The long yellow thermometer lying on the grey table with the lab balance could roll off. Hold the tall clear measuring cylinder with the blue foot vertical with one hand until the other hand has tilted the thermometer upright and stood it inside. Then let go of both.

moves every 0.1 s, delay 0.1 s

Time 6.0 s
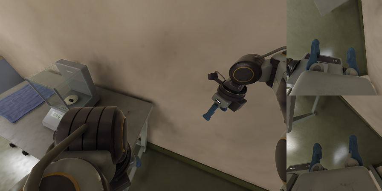C545 R566593315500600500589500545072e552540258 L487584268500600500589500545072e470537203

R500526500e501527499 L500526500e500528500
R500526500e502527499 L500526500e500528500
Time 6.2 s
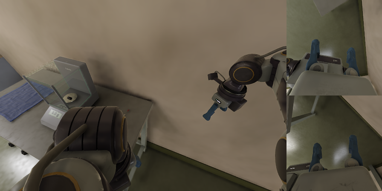C546 R564590314500600500589500546072e551537257 L486581266500600500589500546072e469534200

R500523500e504527499 L500523500e501528500
R500519500e506523498 L500519500e502525499
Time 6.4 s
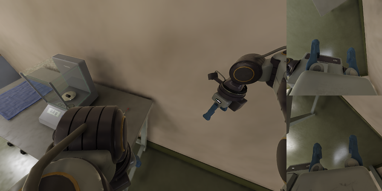C545 R566589316500600500589500546072e552535259 L487580268500600500589500546072e471532202

R500512500e505516499 L500512500e501517499
Le501509500
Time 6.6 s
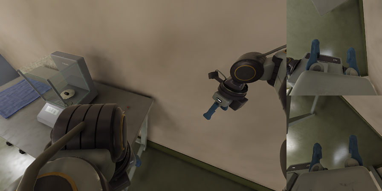C546 R564589313500600500589500545072e551536257 L485580267500600500589500545072e468533202

R500503500
hold
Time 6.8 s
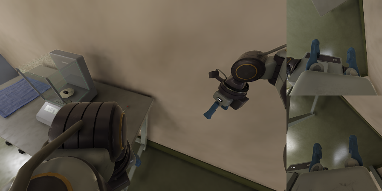C546 R566588317500600500589500545072e554537260 L487579270500600500589500545072e470534204

hold
L500501500
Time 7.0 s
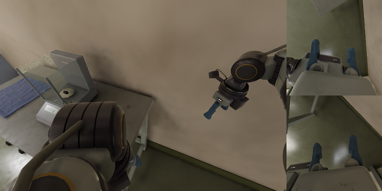C546 R566588317500600500589500545072e554537260 L487579270500600500589500545072e470534204

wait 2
R499501501500500501500 L500501501
R497502503501500502500 L499503502500501499500
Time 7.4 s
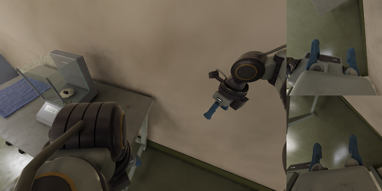C546 R566588317500600500589500545072e554537260 L487579270500600500589500545072e470534205

R491506508502500504500e504499500 L497507506501503498500
R485511514503500508500 L494512511501505497500
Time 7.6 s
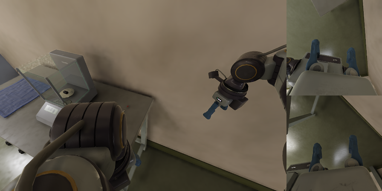C546 R565589318498600501589501545072e554537260 L487580271501600500590499545072e470534205

R476518521505499513500 L490519518502508496500
R469523527507499517500 L487525524503511494500
